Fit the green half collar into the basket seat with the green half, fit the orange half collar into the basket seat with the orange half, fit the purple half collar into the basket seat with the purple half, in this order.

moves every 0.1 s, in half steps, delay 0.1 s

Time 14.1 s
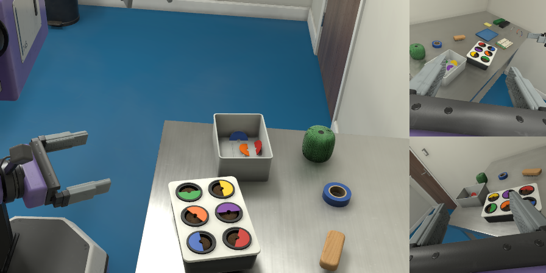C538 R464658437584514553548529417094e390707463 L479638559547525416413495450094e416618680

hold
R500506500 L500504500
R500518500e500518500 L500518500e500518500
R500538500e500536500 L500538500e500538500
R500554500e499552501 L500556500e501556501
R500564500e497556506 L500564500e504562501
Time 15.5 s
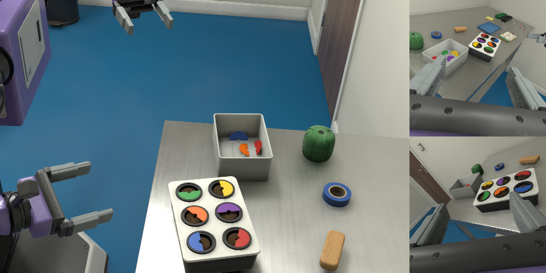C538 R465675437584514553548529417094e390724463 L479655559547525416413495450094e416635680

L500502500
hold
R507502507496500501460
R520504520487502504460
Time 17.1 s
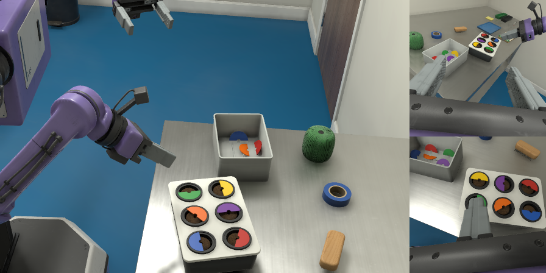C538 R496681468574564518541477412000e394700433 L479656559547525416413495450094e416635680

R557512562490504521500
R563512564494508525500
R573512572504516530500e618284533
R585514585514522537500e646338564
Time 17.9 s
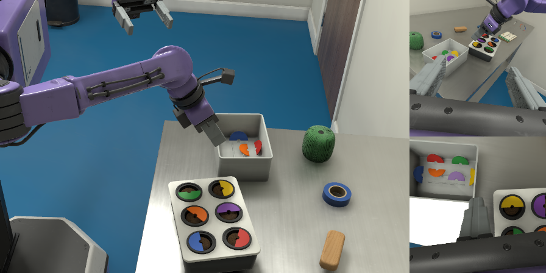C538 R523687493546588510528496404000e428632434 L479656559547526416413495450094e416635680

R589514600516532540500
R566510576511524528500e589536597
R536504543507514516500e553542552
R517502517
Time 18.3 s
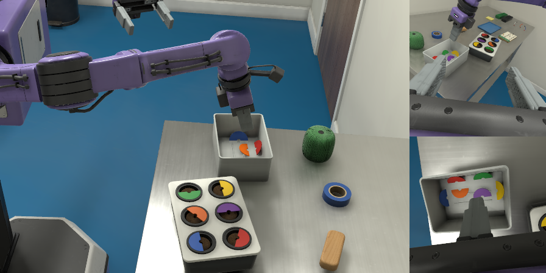C538 R538690510525596511509509401000e453633459 L479656559547525416413495450094e416635680

R506500503
hold
hold
hold
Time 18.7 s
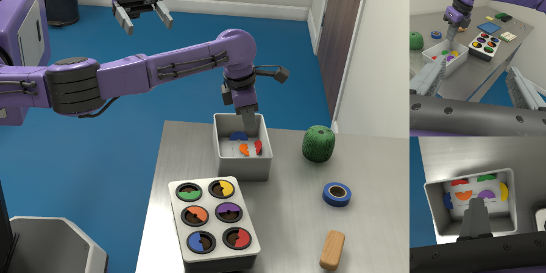C538 R538690510525596512508510401000e454635459 L479656559547525416413495450094e416635680

R500500500
R496492496506502494500
R490472487514504483500
R481444474527508468500e435490413
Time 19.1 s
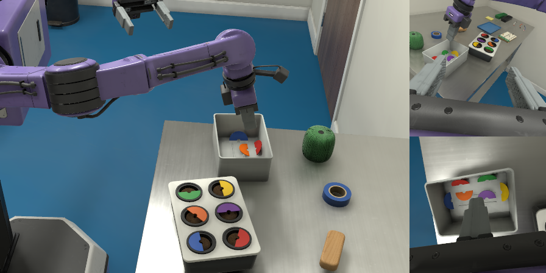C538 R538690510527596513508511401000e453635458 L479656559547525416413495450094e416635680

R467414457540512452500e394488380
R454394444553516443500e360498365
R443384438563516439500e343536365
R439384434567514440500
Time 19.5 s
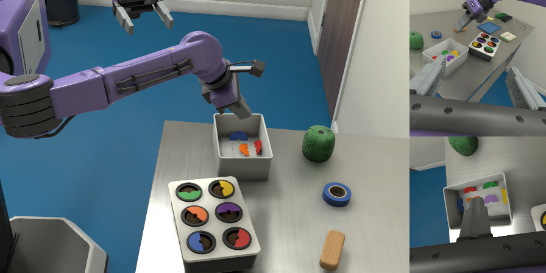C538 R533675503553579531506532406000e438633441 L479656559547525415413495450094e416635680

R436386428570512443500
R435388421570512446500
R430388414573510449500
R428392409574510450500
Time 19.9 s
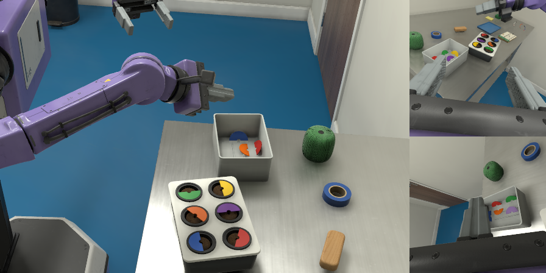C538 R520653489579533551518567428000e405653421 L479656559547525415413495450094e416635680

R425394403576508451500e378620498
R426400399576506451500
R426404396578506451500
R426410393578504451500
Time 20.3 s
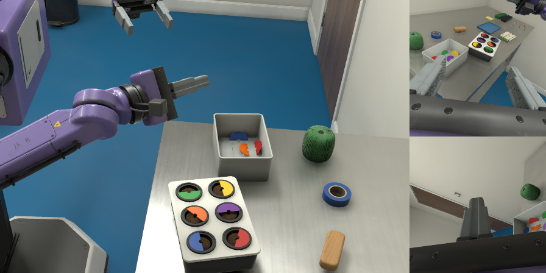C538 R508637474584492553535583457000e389668421 L478656559547525415413495450094e416634680

R428416394581502452500
R429420396583500447500
R435426399583500444500
R439432400581500437500
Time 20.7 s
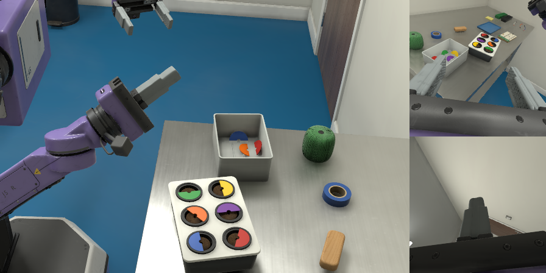C538 R494621454574441532562578501000e388706438 L479656559547526416413495450094e416634680

R446438405580498433500
R456446412579496426500
R468452422576496420500e724524753
R482460436572494416500e737448777
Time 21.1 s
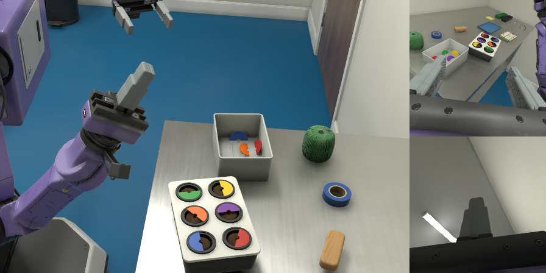C538 R486612439546411502585545528000e407722461 L479656559547526416413495450094e416634680

R496468453568492412500e716378762
R509478469563490407500e670336711
R520488480559488403500e621334639
R530502488558488402500e590348578
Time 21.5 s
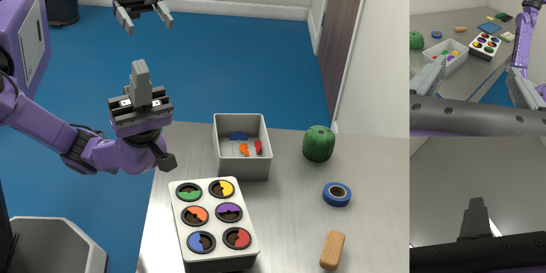C538 R485607431498406466591484539000e444709504 L479656559547525416413495450094e416634680

R540518492558488402500e572354539
R550534496559488403500e561342525
R556546506559486406500e548334515
R562560515559484409500e534342500
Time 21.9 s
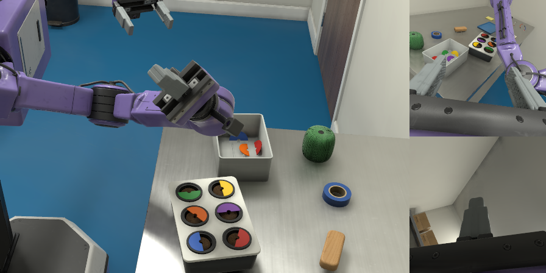C538 R491610429454437438561427529000e458683514 L479656559547525416413495450094e416634680

R565574521561484413500e524360485
R565592521565486420500e515372472
R563612522572488427500e503384472
R560626528576490434500e498392472
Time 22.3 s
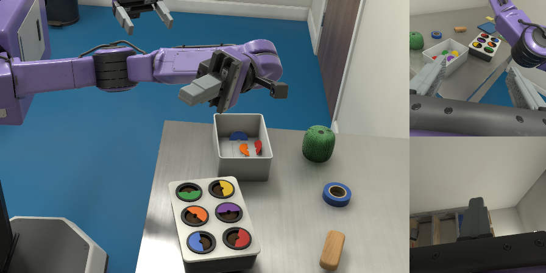C538 R503623433441490420515401501000e463657513 L479656559547525416413495450094e416634680

R557634539579492440500e488404476
R557638553580492447500e488418479
R557640567580492453500e485428481
R561632586580490456500e482432487
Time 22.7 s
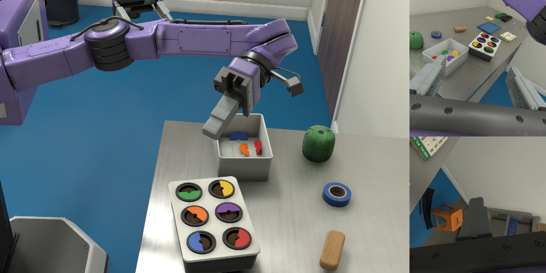C538 R513646440452546425483411457000e462640508 L479656559547525416413495450094e416634680

R565622604578484457500e477430497
R569606623574478459500e469428505
R569592637570470460500e462424509
R569580648564464460500e456418498
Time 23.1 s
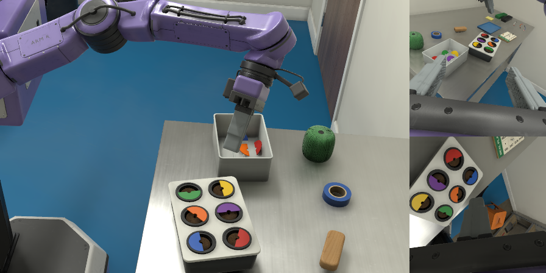C538 R524666458474583451471445422000e458629507 L479656559547525416413495450094e416634680

R564574658560458461500e452416482
R557574665556454460500e451420467
R545576669550452460500e455428457
R530574660541454462500e464444449
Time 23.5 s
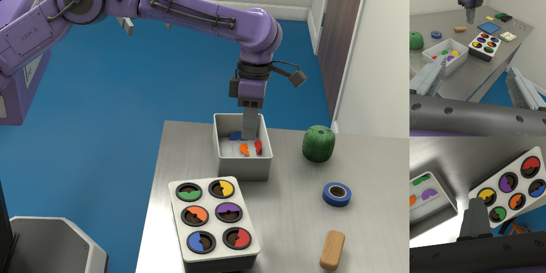C538 R535678484504598480485481403000e451616506 L479656559547525415413495450094e416634680

R517568635532462466500e474460447
R507552596520472475500e485478456
R502534551510484485500e492490472
hold
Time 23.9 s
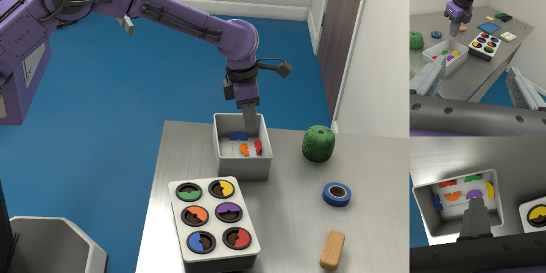C538 R538687507524597500504499400000e446608498 L479656559547525416413495450094e416634680

hold
hold
hold
hold
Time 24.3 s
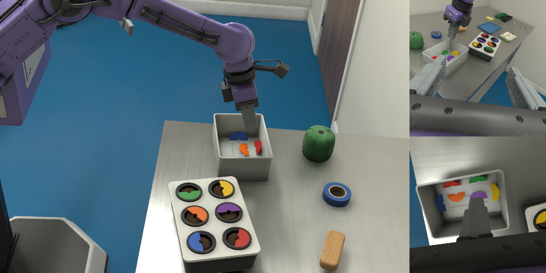C538 R538689508526597501506500400000e446607496 L479656559547525416413495450094e416634680

R499502499
R497504497
hold
hold
hold
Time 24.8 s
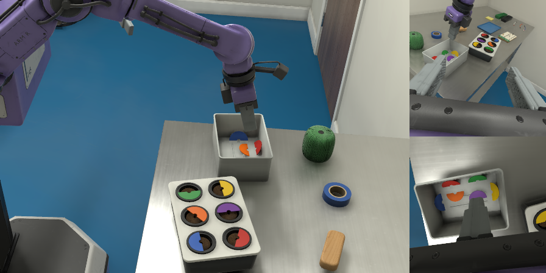C538 R538689507525597501506500400000e446607496 L479656559547525416413495450094e416634680

R508506500501500507500
R514512500498500516500
R525526500498500530500e561578497
R534534500497500537500e579616498
R531550500498500535500e579634495
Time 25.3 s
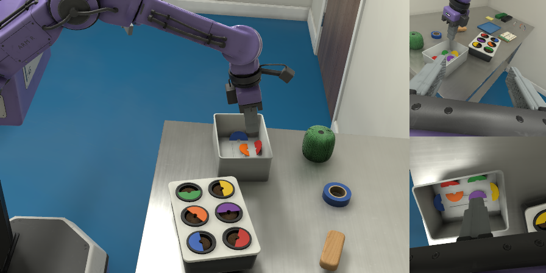C538 R540691507518598501506500400000e451613496 L478656559547525416413495450094e416634680

R521566499500500525500e558618496
R510574499500502514500
R507572499
R506564500
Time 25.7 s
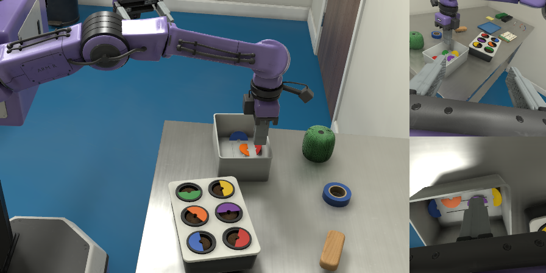C538 R544701507500600500506500400000e462633496 L479656559547525416413495450094e416634680

R508556500
R506542500
R504528499
Re503508492
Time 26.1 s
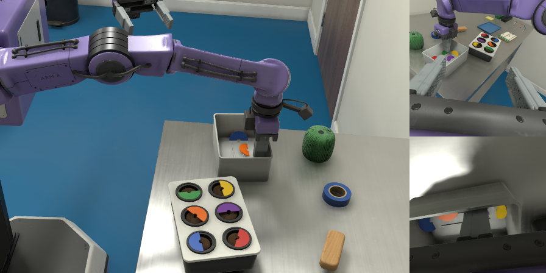C538 R545711507500600500506500400000e464640496 L479656559547525416413495450094e416634680

R500504500
hold
hold
hold
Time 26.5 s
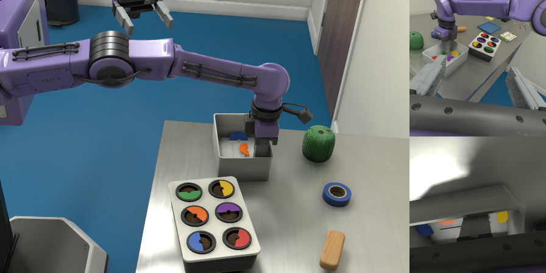C538 R546713507500600500506500400000e464641495 L479656559547525416413495450094e416634680

hold
R500500500
hold
R500504500
R500508500
R500510500
R500512500
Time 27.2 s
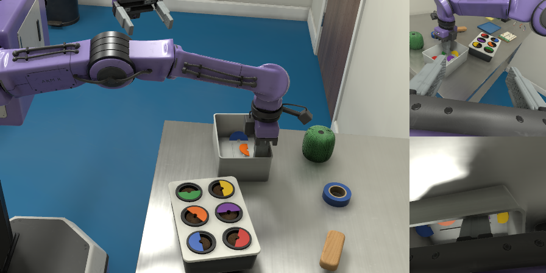C538 R546713507500600500506500400000e464642495 L479656559547525416413495450094e416634680

R500514500
R500514500 L500500500
R500514500
R501512501
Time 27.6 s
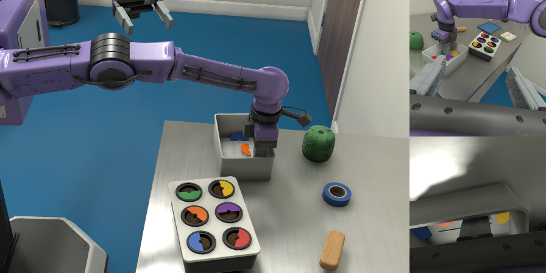C538 R546715507500600500506500400000e465643495 L479656559547525416413495450094e416634680

R500510500
R500508500
R500508500
R500508500
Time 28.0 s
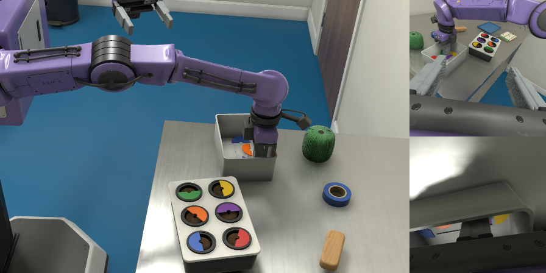C538 R546717507500600500506500400000e465644495 L479656559547525416413495450094e416634680

hold
hold
hold
hold
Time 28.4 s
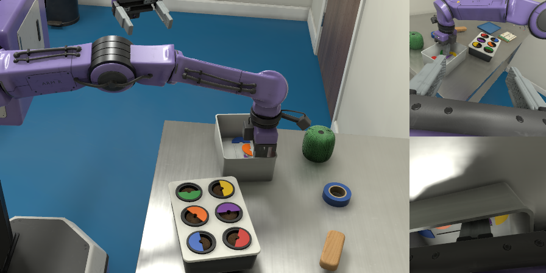C538 R546717507500600500506500400000e465644495 L478656559547525416413495450094e416634680

hold
hold
hold
R497506503
R497506506
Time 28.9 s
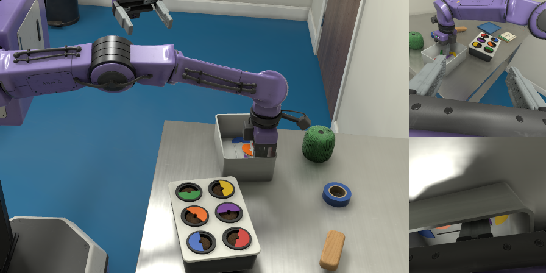C538 R546717507500600500506500400000e465644495 L478656559547525416413495450094e416634680

R494506508
R494506511
R494506511
R496506510
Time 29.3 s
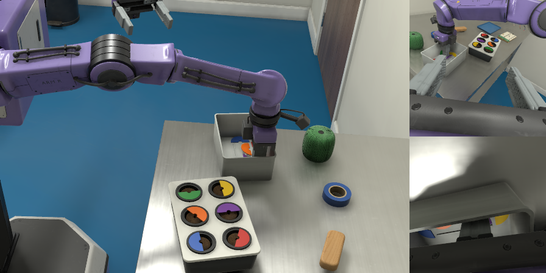C538 R545717508500600500506500400000e465643495 L478656559547525416413495450094e416634680

hold
R497504503
R497498503
R499492501
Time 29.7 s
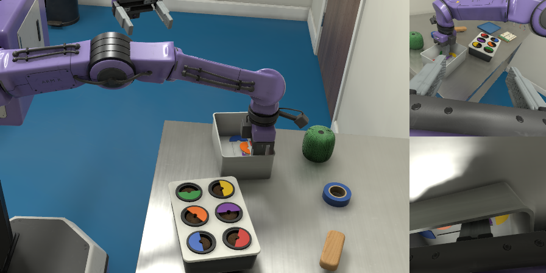C538 R545717509500600500506500400000e464642495 L478656559547525416413495450094e416634680

R500490500500500494500
R501492499502500484540
R503494497502500467540
R506494497502500453540
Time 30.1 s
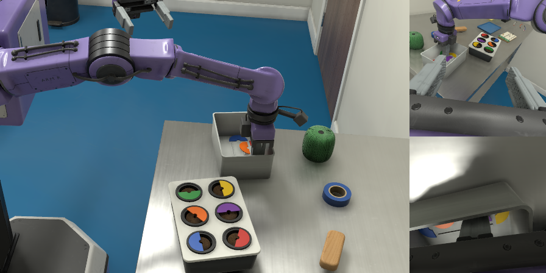C538 R545716510503600500506500400006e464639494 L479656559547525416413495450094e415634680

R506492500502500442514e458406454
R506490503504498441500e458418468
R503492506505498451500e466440485
R503494503503498466500e477462503
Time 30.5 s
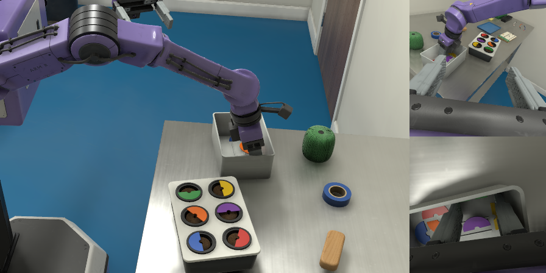C538 R546716509533595501505499400051e457623487 L479656559547525415413495450094e416634680

R501498501503500483500
R501498499502500493500
hold
hold
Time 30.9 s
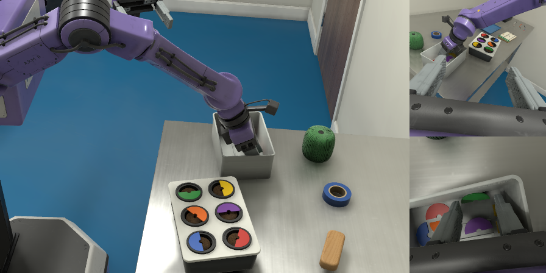C538 R546715510547588503506500400051e454618487 L479656559547525416413495450094e416634680

R500500500
hold
hold
hold
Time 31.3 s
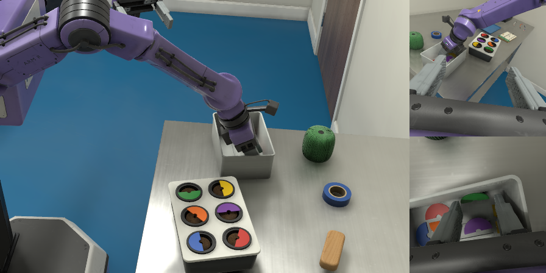C538 R546715509547588503506500400051e454618487 L479656559547525416413495450094e416634680

hold
R499498501
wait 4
R500486500
R500468500
